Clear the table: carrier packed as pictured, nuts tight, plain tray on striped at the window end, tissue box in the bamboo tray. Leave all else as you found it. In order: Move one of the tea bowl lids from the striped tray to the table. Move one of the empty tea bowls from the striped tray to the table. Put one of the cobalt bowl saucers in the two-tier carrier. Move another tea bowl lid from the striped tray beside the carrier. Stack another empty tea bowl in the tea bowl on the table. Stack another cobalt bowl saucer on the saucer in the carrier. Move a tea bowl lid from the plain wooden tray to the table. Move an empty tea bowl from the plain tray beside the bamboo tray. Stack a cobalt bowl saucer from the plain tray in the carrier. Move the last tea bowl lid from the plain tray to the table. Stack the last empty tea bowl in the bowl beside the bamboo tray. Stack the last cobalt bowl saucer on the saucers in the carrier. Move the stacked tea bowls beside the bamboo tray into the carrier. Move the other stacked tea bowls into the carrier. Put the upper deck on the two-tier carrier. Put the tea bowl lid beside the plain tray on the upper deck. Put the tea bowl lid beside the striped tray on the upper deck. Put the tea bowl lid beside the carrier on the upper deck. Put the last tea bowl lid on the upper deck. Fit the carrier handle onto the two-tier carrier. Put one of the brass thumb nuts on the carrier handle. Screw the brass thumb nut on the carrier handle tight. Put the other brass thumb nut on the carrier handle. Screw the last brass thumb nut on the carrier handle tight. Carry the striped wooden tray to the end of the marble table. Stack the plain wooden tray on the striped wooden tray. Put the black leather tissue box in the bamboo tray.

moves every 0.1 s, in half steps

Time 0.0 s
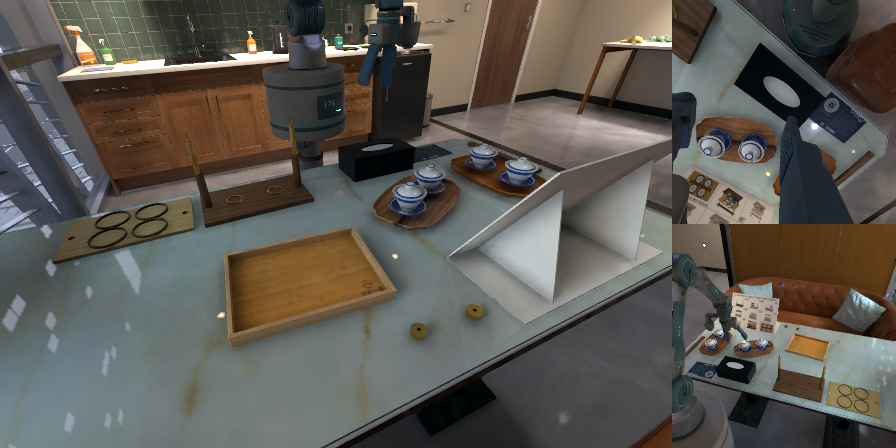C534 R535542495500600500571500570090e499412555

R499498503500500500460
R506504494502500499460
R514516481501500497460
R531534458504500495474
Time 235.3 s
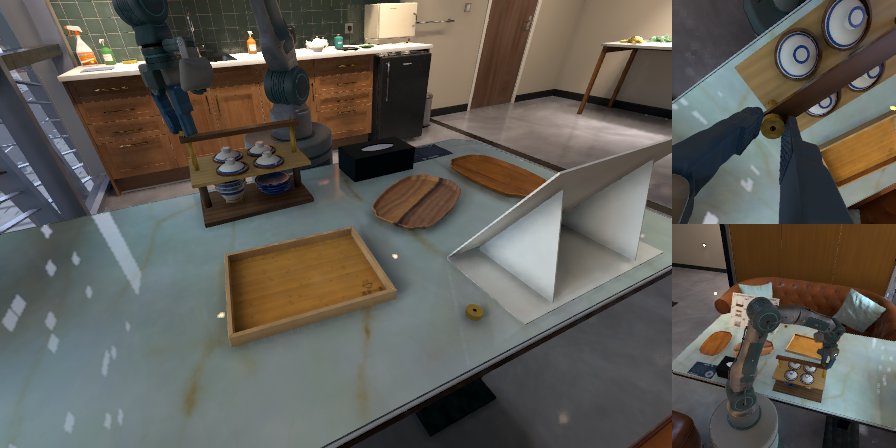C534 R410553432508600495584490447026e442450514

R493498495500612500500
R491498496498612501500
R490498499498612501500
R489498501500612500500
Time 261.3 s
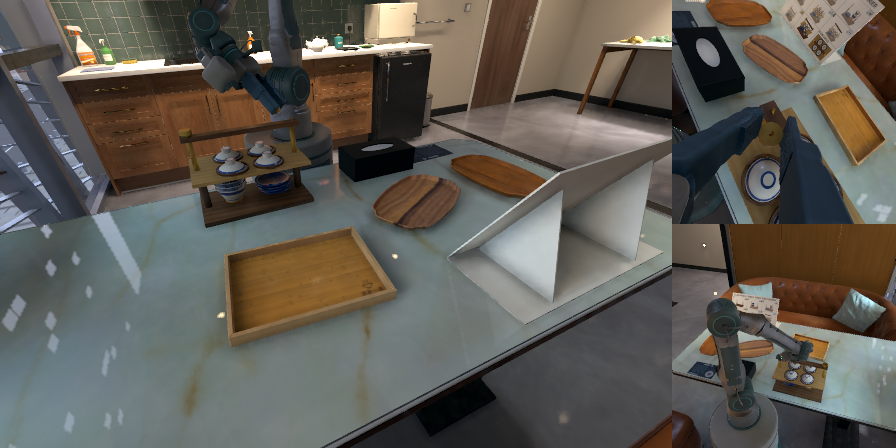C534 R459547460564570468465490407026e457445545

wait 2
R501496502
R504498500
R509498500
R519500497
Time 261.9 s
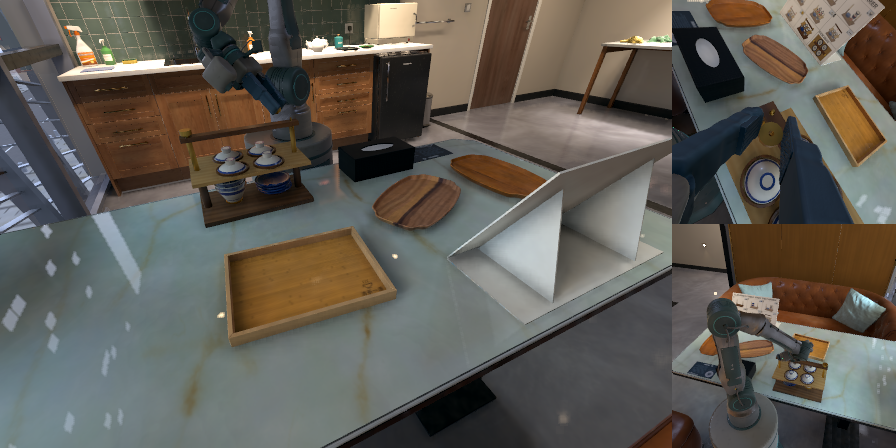C534 R460548459564570468465490407026e457445545

R530500492
R536500491500502500500
R538500490
R528502493500500500500
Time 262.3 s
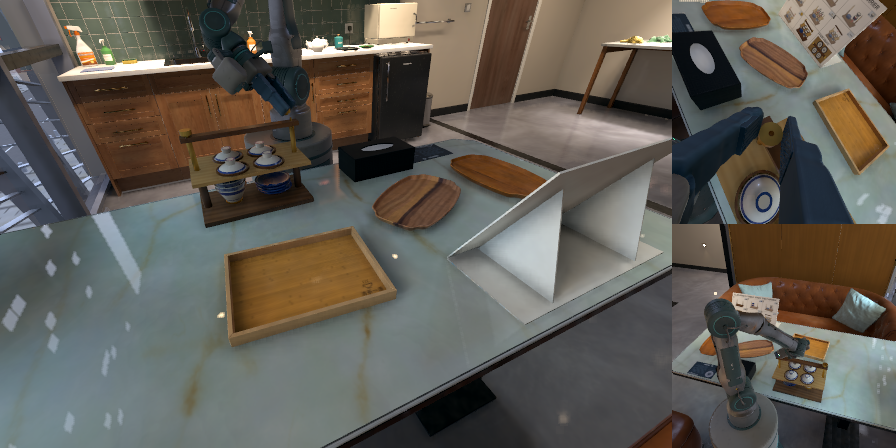C534 R468548457564570468464490407026e458445546

R515508498
R504508500
R501506502
R499502503
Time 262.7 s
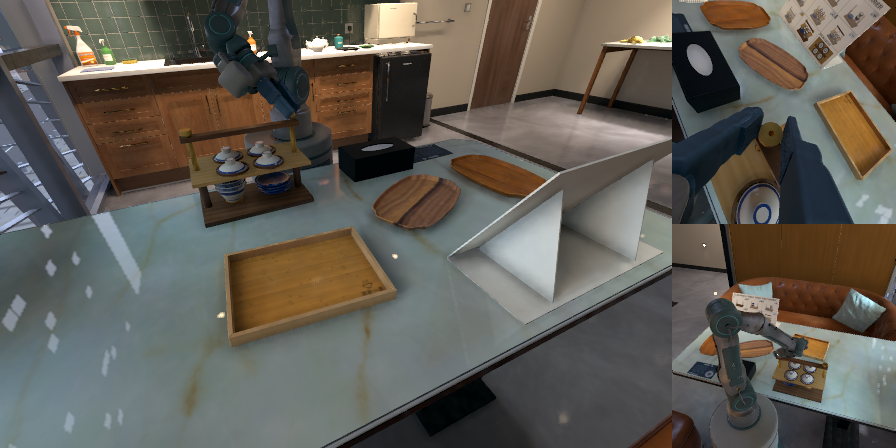C534 R470550456564570468465490407026e457445545

R499500503
hold
hold
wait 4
R501500502500500500516
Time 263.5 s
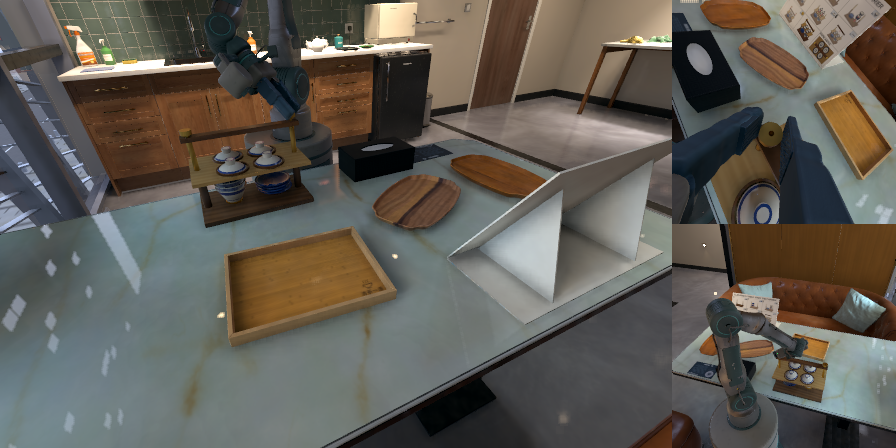C534 R470550456564570468465490407026e457445545

hold
hold
hold
hold
hold
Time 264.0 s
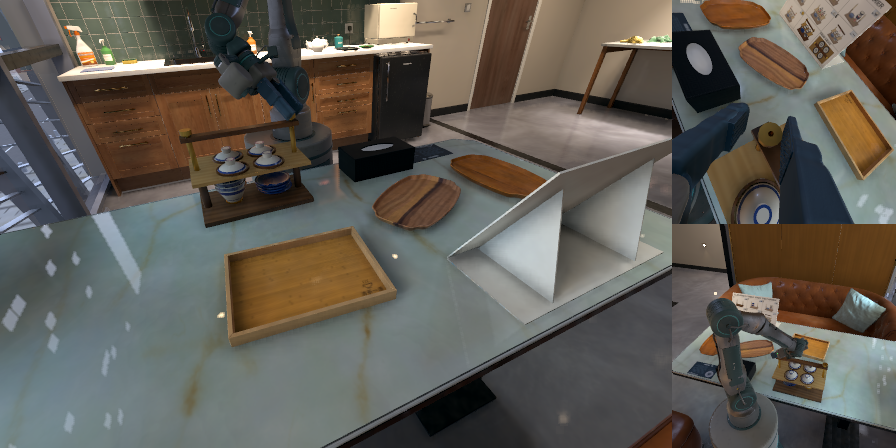C534 R470551456564570468465490407042e457445544

R498490501
R497478499501496502500
R499474503501474506500
R500484509500438512500
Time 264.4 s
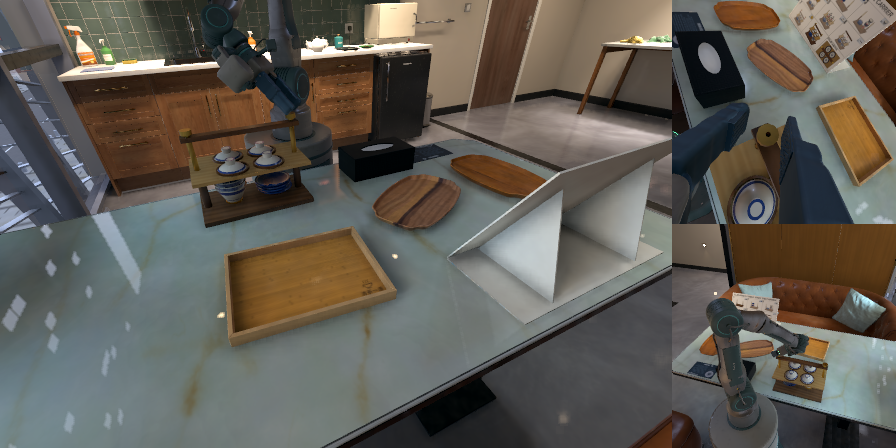C534 R470547457565572478478490403042e457445544

R499496514500410516500
R496500518499398519500
R495502519495396519500
R495502519489394517500
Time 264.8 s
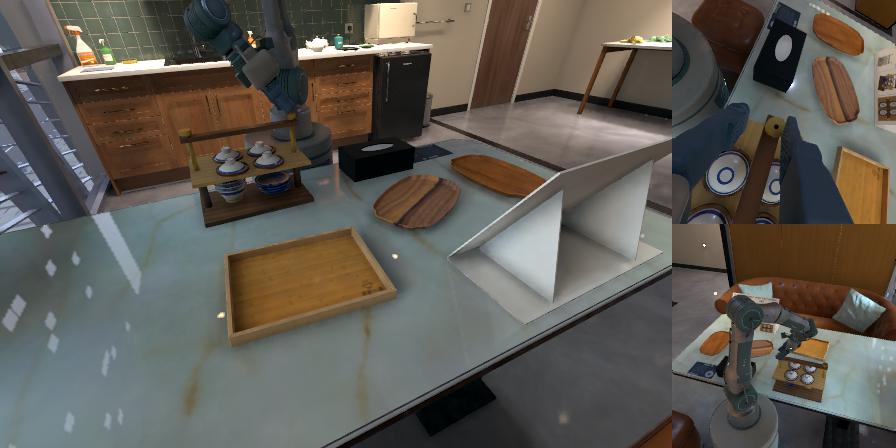C534 R468547460554581522552489415042e452447527

R494502517487394514500
R490500515483396511500
R489500513482396508500
R491500512480396504500
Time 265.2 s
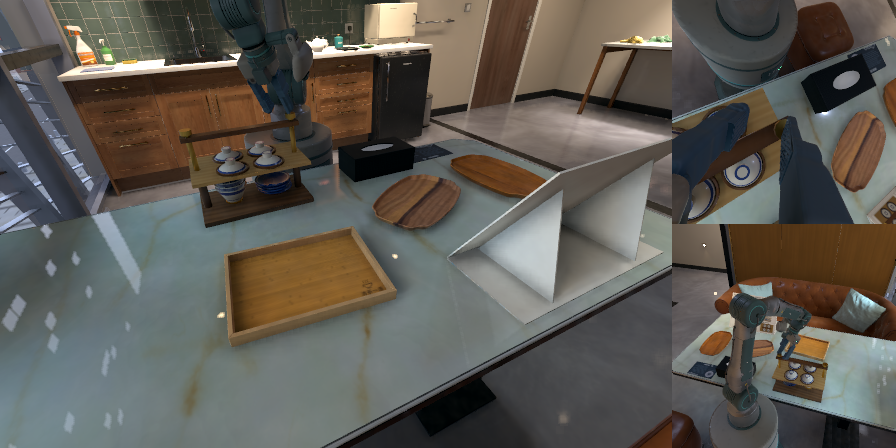C534 R467548462519589541597488479042e455448520

R491500509480396502500
R492500507480396497500
R493500504480396493500
R493500504483396489500
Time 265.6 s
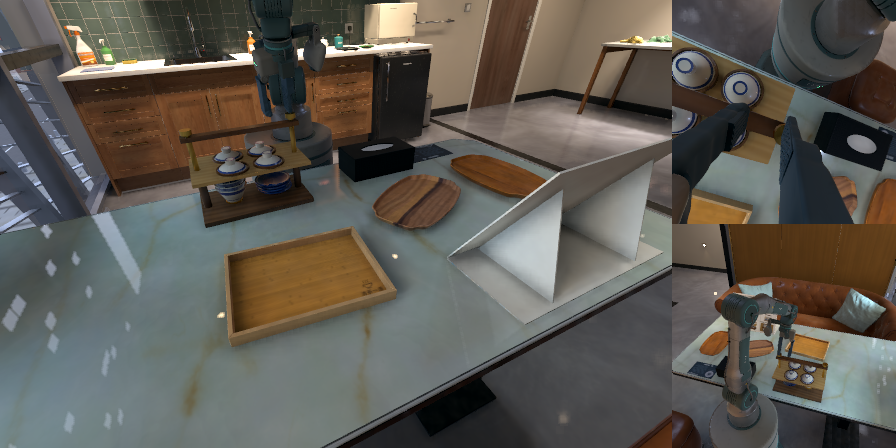C534 R465548463492595531582488555042e458447526

R496500505486396487500
R497500504487396484500
R499498503489396481500
R500498504496396480500
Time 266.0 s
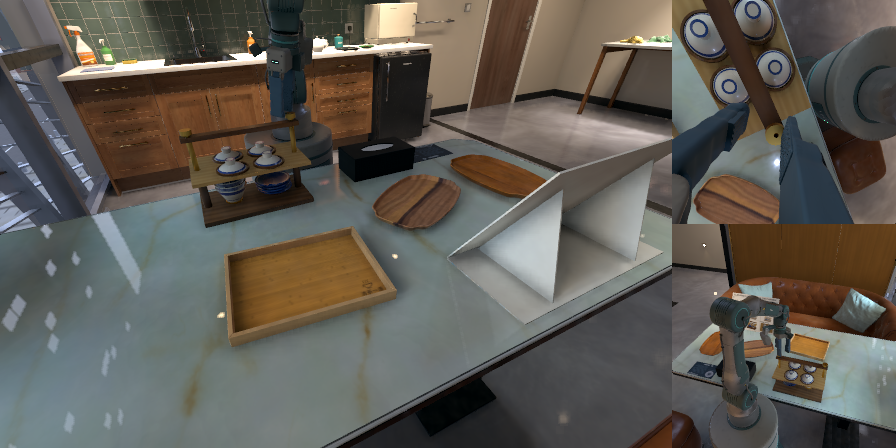C534 R465549463487598514517489598042e457445538

R500500504498398480500
R501500506503400480500
R499498507504414482500
R500498504504436486500
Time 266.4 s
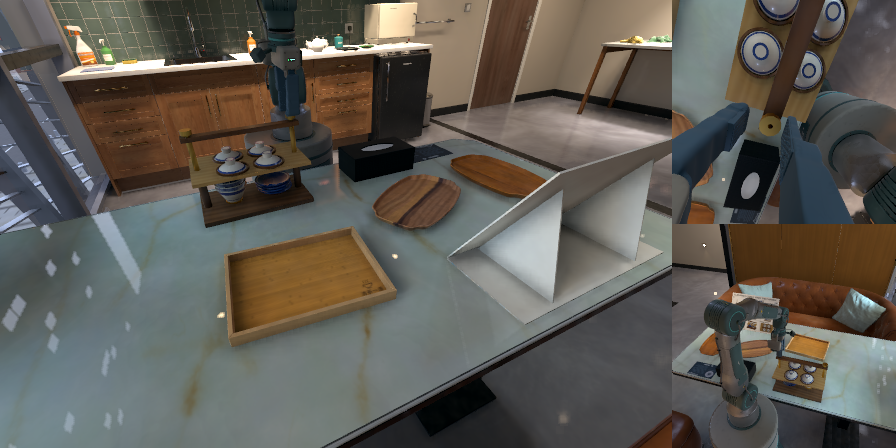C534 R465549464493599508450490586042e456445544

R500498504503462494500
hold
hold
hold
R500506504500500500495
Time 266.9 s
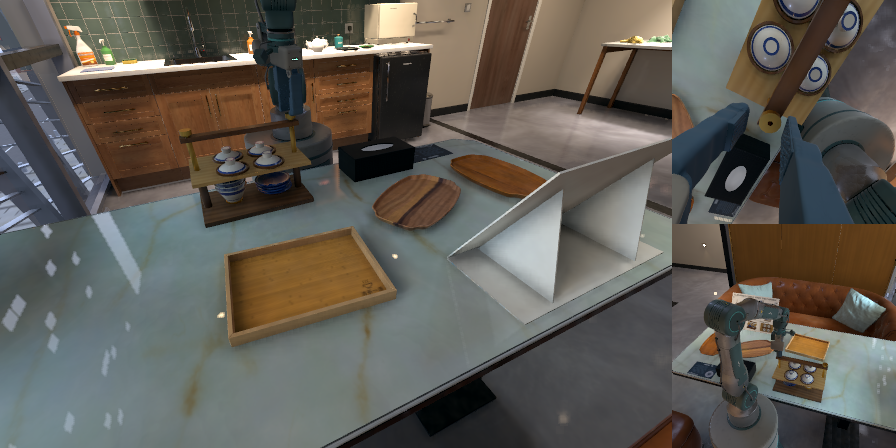C534 R465549464494599509441489580042e456445544

R500514504
R501514502
R502510499498500501462
R502504499
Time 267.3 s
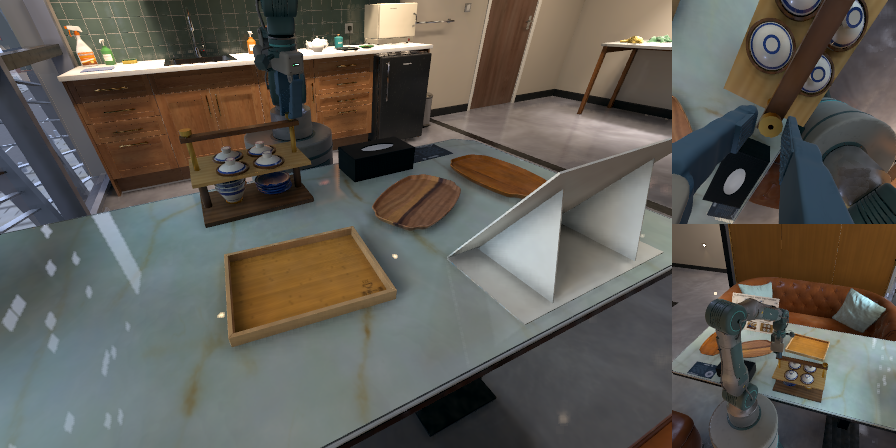C534 R465552464493599508441489580027e456445542

hold
hold
R500500504499508498500
R505500504499546498500
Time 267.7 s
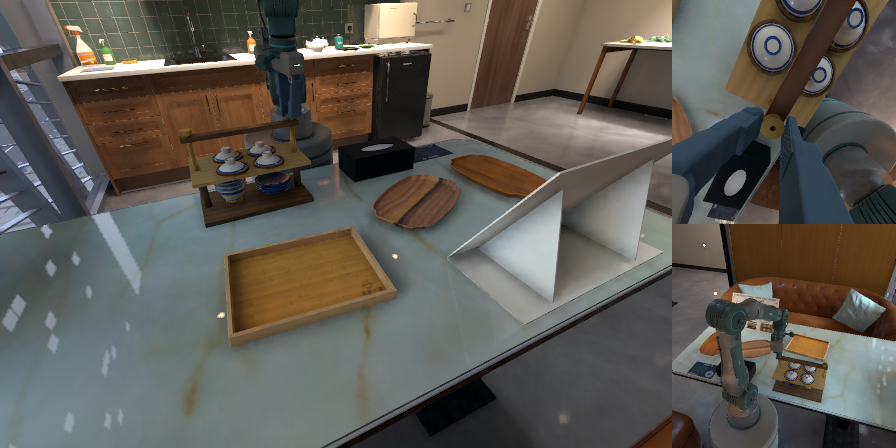C534 R466552464494599508442490581026e456445542

R510500506500586500500
R512500505500606500500
R513500502500610500500
R513500499500610500500
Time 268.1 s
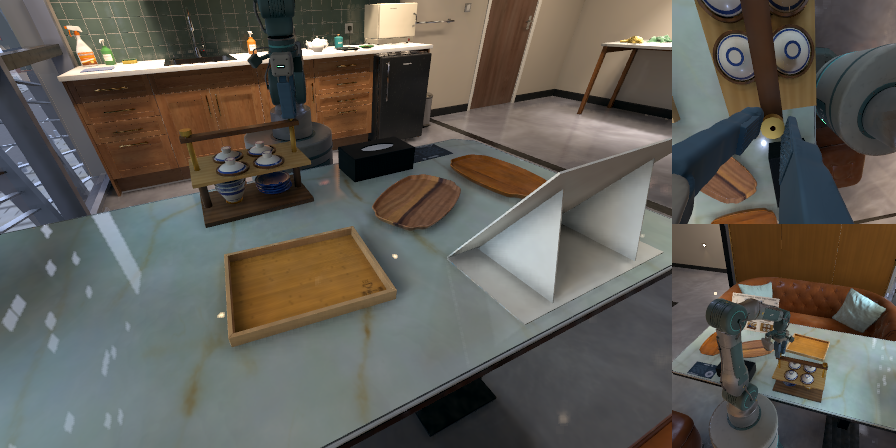C534 R468552465500599510509490599026e456445542

R512500498499610498500
R511500494499612498500
R510500492500612500500
R506500490500610500500
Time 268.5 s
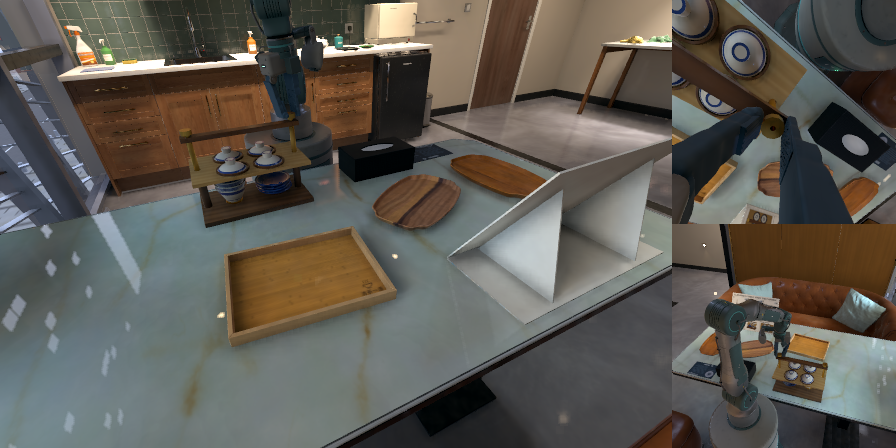C534 R470552463508599507579490561026e456445543

R505500488499610498500
R500500488497610499500
R498500488498610501500
R496500489500610500500
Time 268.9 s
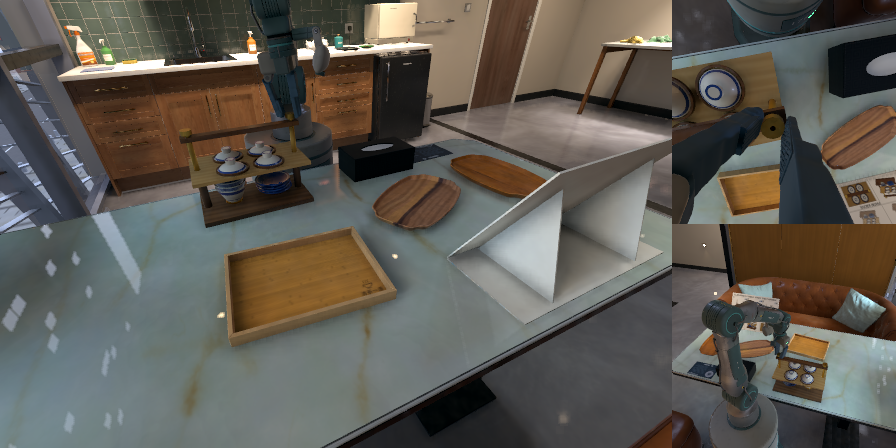C534 R471552461510599498598490485026e456445546

R491500489500610500500
R491500491498610501500
R489500492498610501500
R486500496500610500500
